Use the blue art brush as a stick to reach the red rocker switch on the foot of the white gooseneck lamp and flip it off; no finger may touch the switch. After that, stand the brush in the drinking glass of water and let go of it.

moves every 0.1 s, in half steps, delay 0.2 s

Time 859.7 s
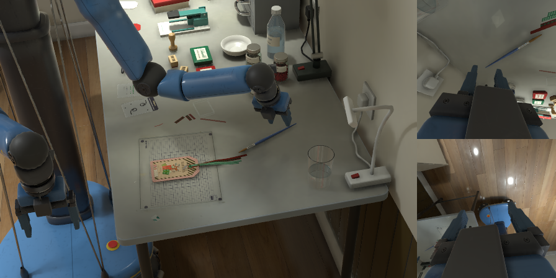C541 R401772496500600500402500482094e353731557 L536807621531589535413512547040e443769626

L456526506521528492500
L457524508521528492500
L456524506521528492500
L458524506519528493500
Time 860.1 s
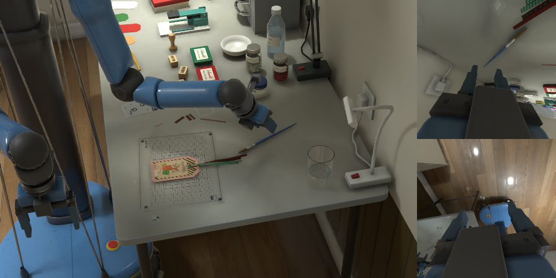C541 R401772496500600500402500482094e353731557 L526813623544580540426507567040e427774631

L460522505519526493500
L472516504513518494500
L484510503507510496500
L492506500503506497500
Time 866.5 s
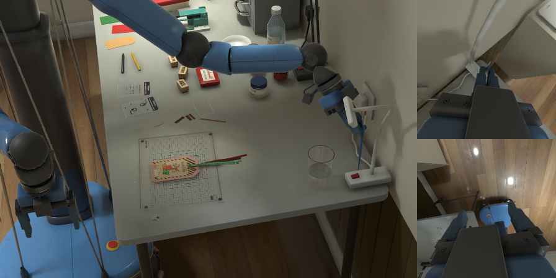C541 R401772496500600500402500482094e353731557 L587788584551572454433500425008e478744625

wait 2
L499508498
L499516498
L499518498
L499518498
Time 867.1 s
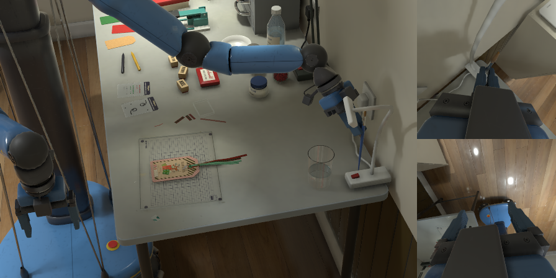C541 R401772496500600500402500482094e353731557 L587789584551572454433500425008e479744625

L499516498
L498516501
L498520501
L498524501
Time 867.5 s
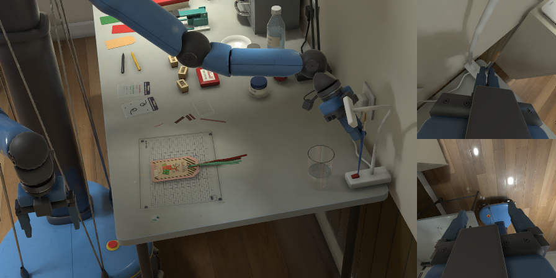C541 R401772496500600500402500482094e353731557 L588792583552572454433500425008e479744625

L498522501
L498524501
L498518501
L498508501
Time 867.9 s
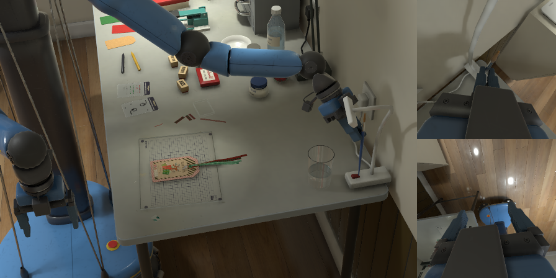C541 R401772496500600500402500482094e353731557 L588793584553571453433501425008e479743625

L498492499
L498476499
L500466500
L498472501
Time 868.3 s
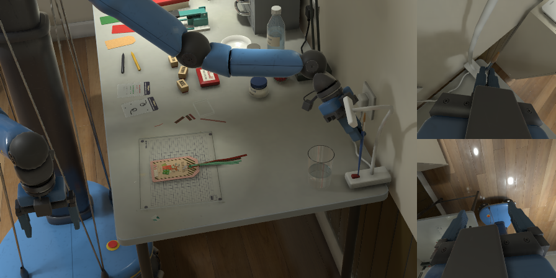C541 R402772496500600500402500482094e353731557 L588791583551572454433500425008e478744625

L499484502
hold
L500500500
hold
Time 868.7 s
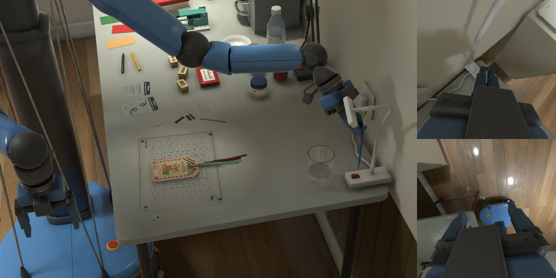C541 R401772496500600500402500482094e353731557 L587787584551572454433500425008e479744625

L500496500
L498478501
L494458502
L484434501
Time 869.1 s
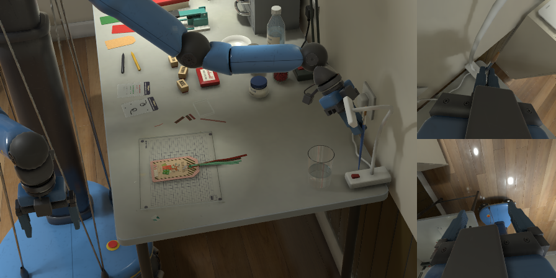C541 R401772496500600500402500482094e353731557 L587785583552572454433500425008e478744625

L475416501
L452422501
L428442502
L415470502
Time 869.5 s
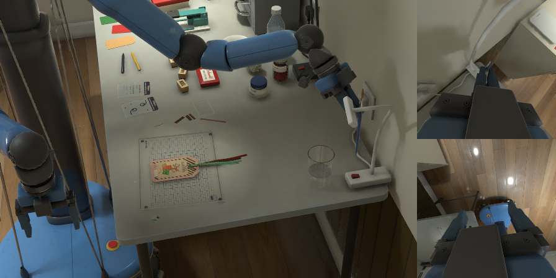C541 R401772496500600500402500482094e353731557 L581769584552572454434500425008e475748625

L413492502
L436502502
L463502500
L482502501
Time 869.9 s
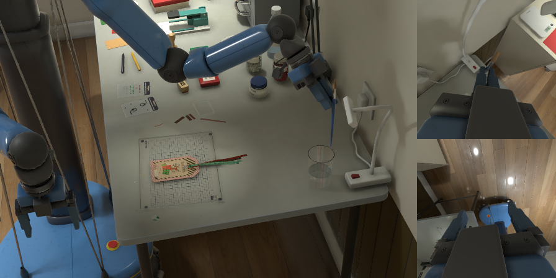C541 R401772496500600500402500482094e353731557 L564766585552572454434500425008e463758626

L492504500
L496502499
L496500499
hold
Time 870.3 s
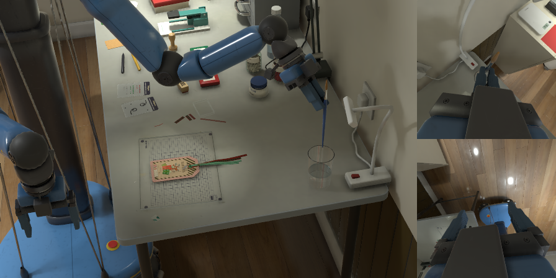C541 R401772496500600500402500482094e353731557 L561766585551572454433500425008e461760627

hold
hold
L502516499501500502500
L505534496506500505500
L511550488512500513500
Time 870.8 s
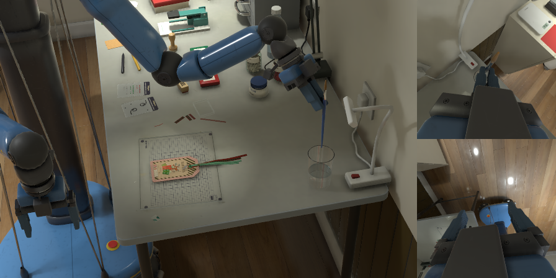C541 R401772496500600500402500482094e353731557 L561766584551572454433500425008e461760627

L520560482519500522500
L522566481524500524500
L520570482524500524500
L516568485521500523500
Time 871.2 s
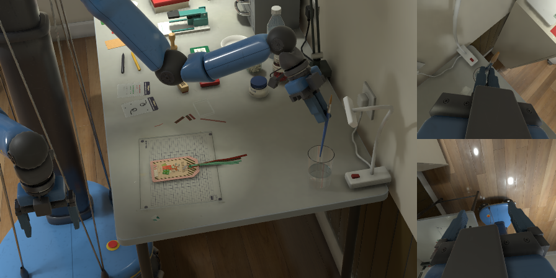C541 R401772496500600500402500482094e353731557 L564779582542583462433500426008e468754622

L514564490519500522500
L505554494512500513500
L496542501506500505500
L495528504
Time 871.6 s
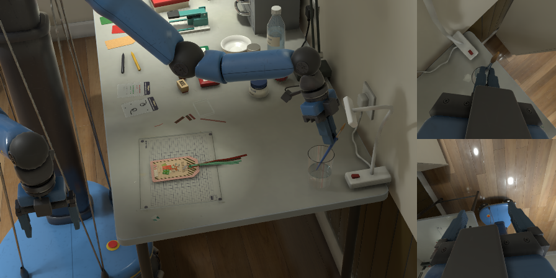C541 R401772496500600500402500482094e353731557 L568794578526593476433500426008e477744616

L497516503
hold
hold
hold
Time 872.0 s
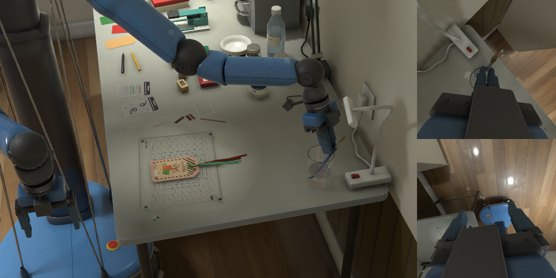C541 R401772496500600500402500482094e353731557 L567799579526594477433500426008e476744616

L498500501500500500540
L498500501500500500540
L500500500500500500540
L500500500501500502540
L500500500500500500537
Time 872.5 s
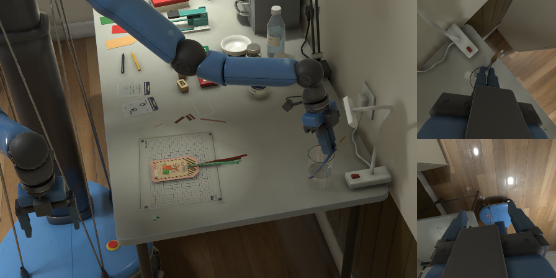C541 R401772496500600500402500482094e353731557 L567800579526594477433500426019e476745617

hold
hold
hold
hold
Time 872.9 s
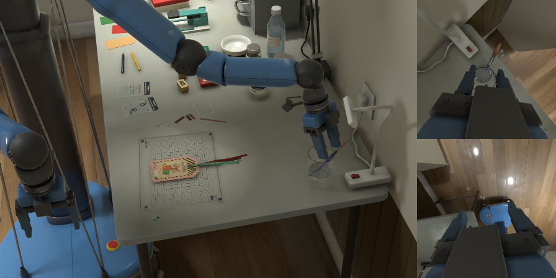C541 R401772496500600500402500482094e353731557 L567800579526594477433500426056e476745617

hold
L497494505
L490484509
L480470518
L468454528
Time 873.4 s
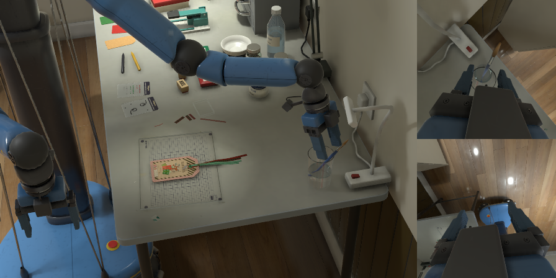C541 R401772496500600500402500482094e353731557 L567799579525594477433500426056e475746617

L462446534
L461444536
L467454530
L477468521
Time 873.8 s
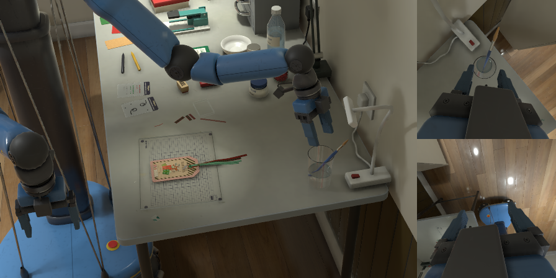C541 R401772496500600500402500482094e353731557 L560789586526594477433500426056e469753621

L487480512
hold
hold
hold
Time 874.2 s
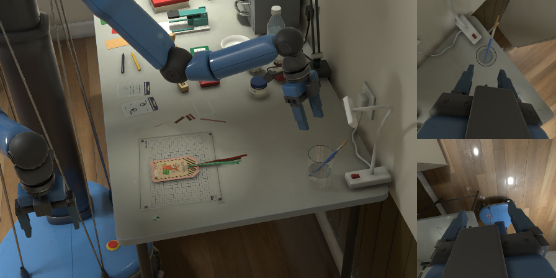C541 R401772496500600500402500482094e353731557 L555782590526594477433500426056e467754622

hold
hold
hold
hold
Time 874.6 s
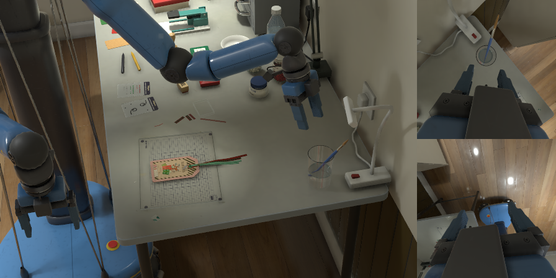C541 R401772496500600500402500482094e353731557 L555782590526594477433500426056e467754622

hold
hold
hold
hold
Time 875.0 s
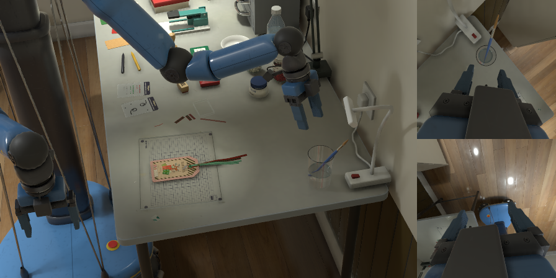C541 R401772496500600500402500482094e353731557 L555782590526594477433500426056e467754622

done
